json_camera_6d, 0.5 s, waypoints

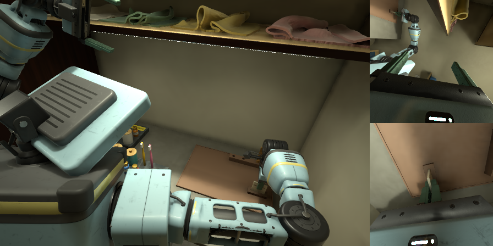R 315 265 816, -4 82 57, 35 -53 78, 4. L -192 -250 504, 91 40 2, 34 -75 -57, 110. Base. Camera 734, 3 -82 -57
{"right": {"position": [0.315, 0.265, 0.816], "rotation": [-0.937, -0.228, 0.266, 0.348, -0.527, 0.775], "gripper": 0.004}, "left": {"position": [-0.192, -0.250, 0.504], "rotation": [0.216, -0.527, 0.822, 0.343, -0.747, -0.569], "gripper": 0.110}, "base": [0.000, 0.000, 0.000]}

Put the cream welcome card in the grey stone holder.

{"right": {"position": [0.292, 0.226, 0.790], "rotation": [-0.937, -0.228, 0.266, 0.348, -0.528, 0.774], "gripper": 0.000}, "left": {"position": [-0.192, -0.250, 0.504], "rotation": [0.216, -0.527, 0.822, 0.343, -0.747, -0.569], "gripper": 0.110}, "base": [0.000, 0.000, 0.000]}
